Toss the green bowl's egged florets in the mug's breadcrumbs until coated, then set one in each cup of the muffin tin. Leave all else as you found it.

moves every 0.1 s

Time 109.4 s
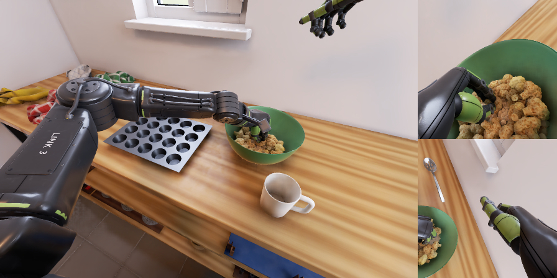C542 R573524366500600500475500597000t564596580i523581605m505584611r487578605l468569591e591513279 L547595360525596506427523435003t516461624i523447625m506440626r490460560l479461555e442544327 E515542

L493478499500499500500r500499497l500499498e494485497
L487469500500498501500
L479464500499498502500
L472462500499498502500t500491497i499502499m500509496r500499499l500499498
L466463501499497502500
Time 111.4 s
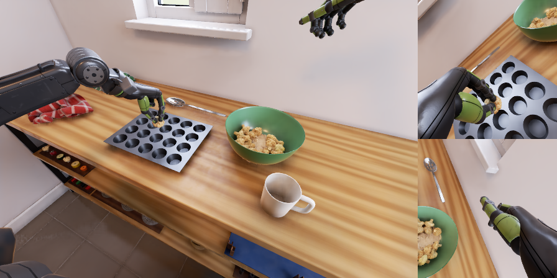C542 R573524366500600500475500597000t564596580i523581605m505584611r487578605l468569591e592513279 L458578364508600503441507419003t515461624i524447625m506440625r490457556l478458550e385544292 E515542

L450511501498497503500
L450511501499497503500
L450511501499496503500
L452511501499496503500
L460513501499497503500
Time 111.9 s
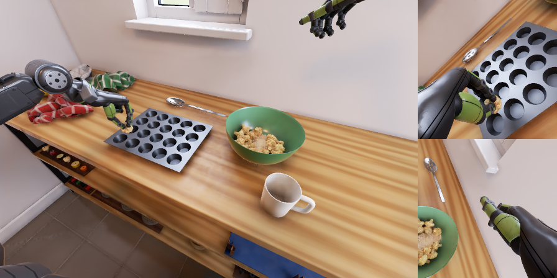C542 R573524366500600500475500597000t564596580i523581605m505584611r487578605l468569591e592514279 L430585366503600501446502416003t515462624i524448625m506440625r490457556l478458550e378550281 E515542

L469513500
L481511500500499501500
L492508500500499501500
L498504499
hold
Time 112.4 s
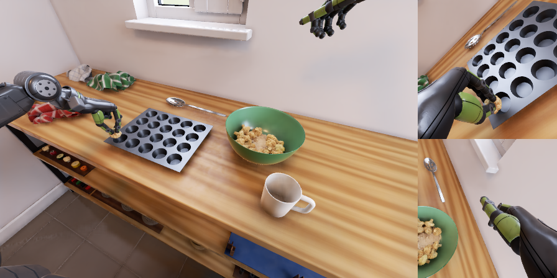C542 R573524366500600500475500597000t564596580i523581605m505584611r487578605l468569591e592514279 L420591366501600500448500414003t515462624i524448625m506440625r490457556l478458550e377552278 E515542

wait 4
L502498499
hold
hold
L501498498
hold
L501499499
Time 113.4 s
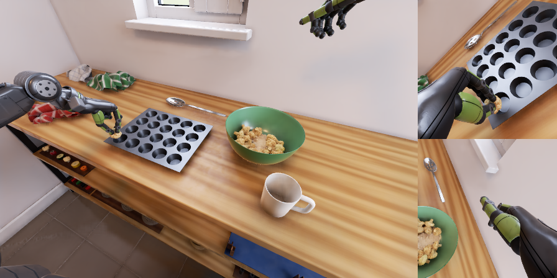C542 R573524366500600500475500597000t564596580i523581605m505584611r487578605l468569591e592514279 L420590366501600500448500414003t515462624i524448625m506440625r490457556l478458550e377552278 E515542

L504504498500501500500
L506509497500502501500
L505511497
L502511498t499494498i499500500m500508496
L500507499t500498499i499500500m500503499
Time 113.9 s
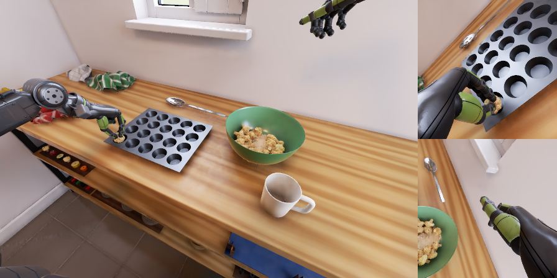C542 R573524366500600500475500597000t564596580i523581605m505584611r487578605l468569591e592514279 L422596365500600500447500415003t515462624i524447625m506440625r490457556l478458550e377552277 E515542

L500502499t500501500i500499500m500499500
L500499499t500503500i501497500m500497500
L500498499t500505500i501495500m500495500
L501495499t500510501i501489500m500492500r500502504l501502504
L501493499t500508501i501486500m501492500r500501503l500501503
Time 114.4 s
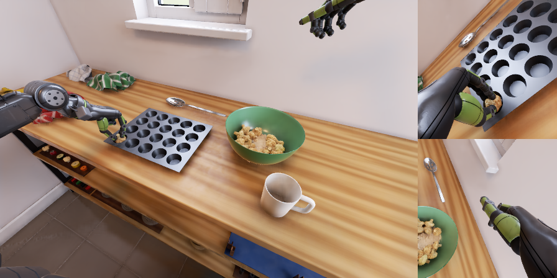C542 R573524366500600500475500597000t564596580i523581605m505584611r487578605l468569591e592514279 L422596366500600500447500415014t515467624i524442625m506435626r490457556l478458551e377552277 E515542

L503491499500501500500i500491500m501498499r500502507l501502506
L505488499500502500500i499497501m501502500r500501504l500501503
L513485500501505500500m500504500r500500504l501502503
L523484500502508500500i499501500r500500502l501501503
L535485501502512500500r500500502e508491515
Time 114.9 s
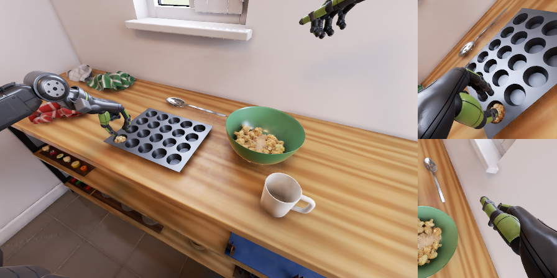C542 R573524366500600500475500597000t564596580i523581605m505584611r487578605l468569591e592514279 L426591366500600501442501419024t515472625i524434626m506433625r490459563l479461557e378551280 E515542

L542487501503515501500r500500502e510488519
L546487501503517501500r500500502l500500501
L546489501503517501500r500501501
L545489501503517501500r500501501
L546489501503517500500
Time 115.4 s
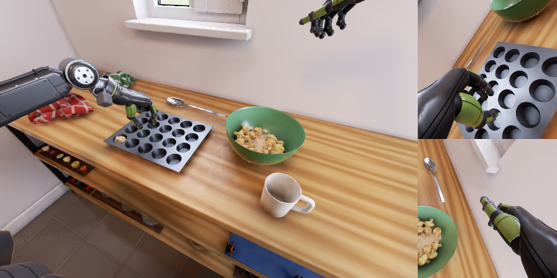C542 R573524366500600500475500597000t564596580i523581605m505584611r487578605l468569591e592514279 L449584367499600506420503439023t515472625i523434625m506434625r490459566l479461559e385545293 E515542

L546489501503517500500
L547489501503517500500e523490526
L546489501503517501500e526489526
L547489501504517501500e528490525
L547489501504517500500e531491525
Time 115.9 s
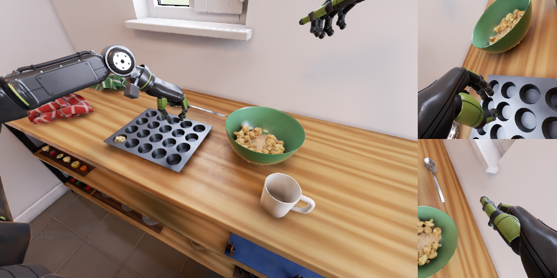C542 R573524366500600500475500597000t564596580i523581605m505584611r487578605l468569591e592513279 L477578368501599513404504472023t515472625i523434625m506434625r490460566l479461559e399540307 E515542

L546489502503517500500
L546489501503517501500
L545490501503516501500
L545490502503516500500
L546492501503517500500e543496518
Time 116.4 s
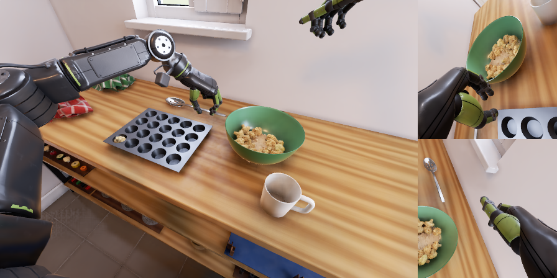C542 R573524366500600500475500597000t564596580i523581605m505584611r487578605l468569591e591513279 L503573370505598517400504504023t515472625i523434625m506434625r490460566l479461559e419537320 E515542

L546494501504517501500
L544497501504516501500
R500499498 L543504501503516501500
L541510501503516501500
L540515501503517500500
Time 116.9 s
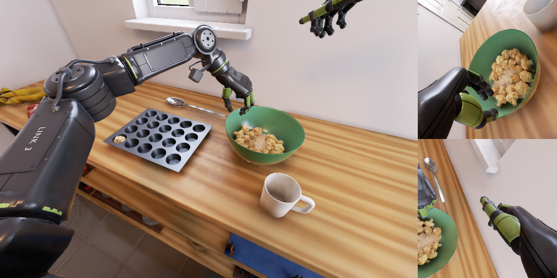C542 R573524366500600500475500597000t564596580i523581605m505584611r487578605l468569591e591513279 L525573371508598520406501533023t515472625i523434625m506434625r490460566l479461559e445539327 E515542

L537518501503516500500
L532521501503513501500e546510498
L525520502503510501500
L515514502502506500500
L507510501501503500500
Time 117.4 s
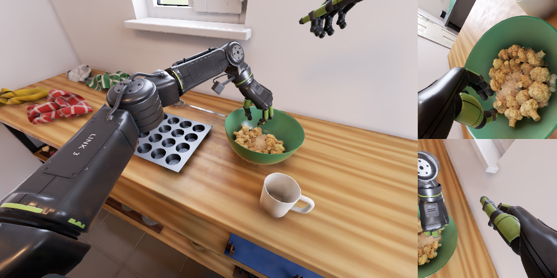C542 R573524366500600500475500597000t564596580i523581605m505584611r487578605l468569591e591513279 L543584372513597522417498556023t515472625i523434625m506434625r490460566l479461559e467545326 E515542

L501504500
hold
hold
hold
hold
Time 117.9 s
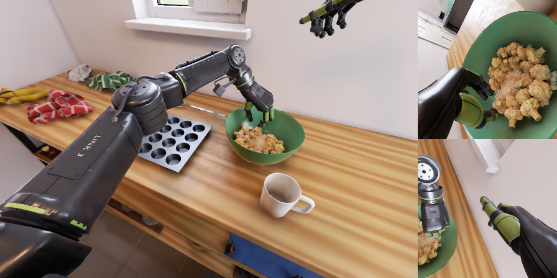C542 R573524366500600500475500597000t564596580i523581605m505584611r487578605l468569591e591513279 L544586372513597522418498557023t515472625i523434625m506434625r490460566l479461559e468545326 E515542

L498499499
hold
hold
hold
hold
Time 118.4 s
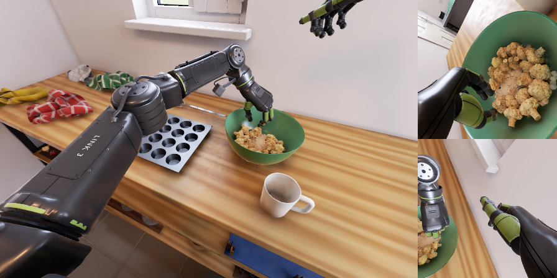C542 R573524366500600500475500597000t564596580i523581605m505584611r487578605l468569591e591513279 L544586372513597522418498557023t515472625i523434625m506434625r490460566l479461559e468545326 E515542

hold
L502508501
L504518503500500499500
L504521503
L502517503t500494500i500504500m500505500
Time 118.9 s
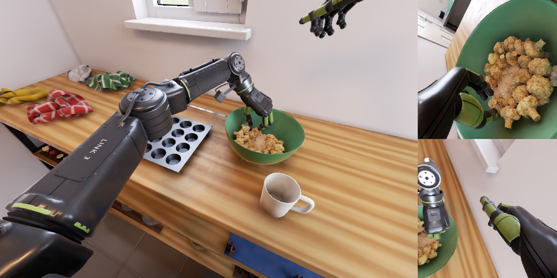C542 R573524366500600500475500597000t564596580i523581605m505584611r487578605l468569591e591513279 L545593374514597522418499557023t515472625i523434625m506434625r490460566l479461559e471549325 E515542

L501511502501500500500
L500506500t500494500i500505500m500505500
L499502499t500494500i500505500m500505500
L499501499t500494500i500505500m500501500
Lt500494500i500505500m500499500
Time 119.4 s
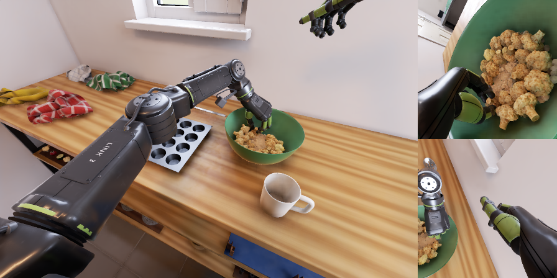C542 R573524366500600500475500597000t564596580i523581605m505584611r487578605l468569591e591513279 L546597375514596522418499557009t515464625i523440626m506440626r490460566l479461559e473551325 E515542

Lt500497499i500501499m500502499
Lt500494497i499503498m500505498r500500499
Lt501490496i499505498m500507498r500500497l501499498
Lt501489496i499506498m500507497
L499499499r500500497l501500497
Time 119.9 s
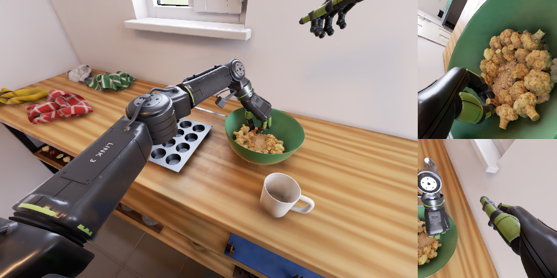C542 R573524366500600500475500597000t564596580i523581605m505584611r487578605l468569591e591513279 L546597375514596522418499557007t515463624i524441625m507440625r490460564l479461558e473551325 E515542

L498496499r500500497l500500497
L498493499
L499489499r500500497l500500498
L498485498r500500497l500499498
L493476498499497500500
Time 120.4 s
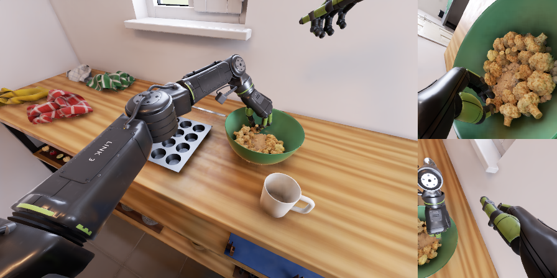C542 R573524366500600500475500597000t564596580i523581605m505584611r487578605l468569591e591513279 L546593375514597522418498557007t515463624i524441625m507441625r490460560l479461554e473549325 E515542

L487466499499493500500r500499497l500499498e481481503
L479459499498488499500e468477505
L471458499497485499500e460476503
L465462500496483499500r499499499l500499499
L461468500496482499500
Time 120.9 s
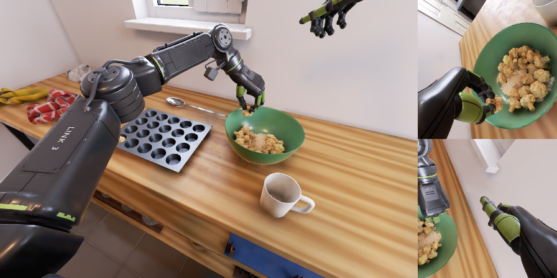C542 R573524366500600500475500597000t564596580i523581605m505584611r487578605l468569591e592513279 L533572375509597521407501536007t515463624i524441625m507441625r490459557l478459552e454538326 E515542

L456480501497482499500
L452489501497482499500t502489497r500498499l500499499
L449496500496482499500e450496490
L447501500496482499500e451498487
L447505500496482499500e454502485
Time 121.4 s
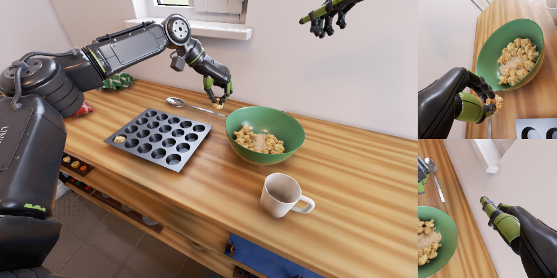C542 R573524366500600500475500597000t564596580i523581605m505584611r487578605l468569591e592513279 L507567376504598517400504501007t515462624i524441625m507441625r490457556l478458551e426534322 E515542

L449509500497482499500e458506484
L449510501497482499500e461506482
L449511501496483500500e465504480
L450511500496483500500
L450511500497482500500
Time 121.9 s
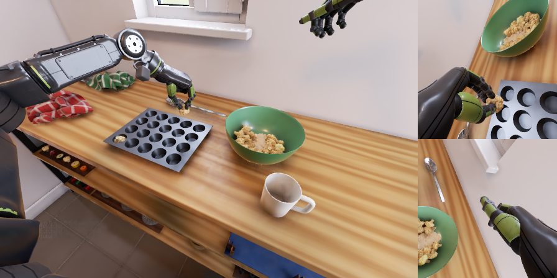C542 R573524366500600500475500597000t564596580i523581605m505584611r487578605l468569591e592513279 L478573377501599511406505467007t516462625i524441625m507441625r490457556l478458551e404537311 E515542

L449511501497482499500
L449512501497482499500
L450512500496482500500
L450511500496483500500e481505480
L450511501497483500500
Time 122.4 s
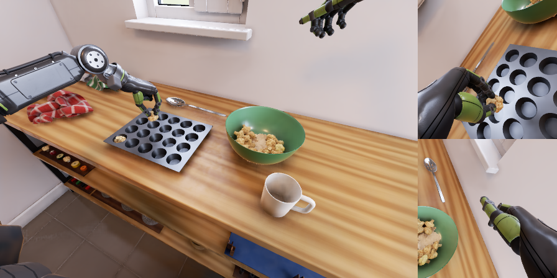C542 R573524366500600500475500597000t564596580i523581605m505584611r487578605l468569591e592513279 L452580378500600505420503439007t516462625i524441625m507441625r490457556l478458551e390542299 E515542

L451511501497483500500
L457513500497485500500
L466514500498488500500
L480512500499492500500
L491509499
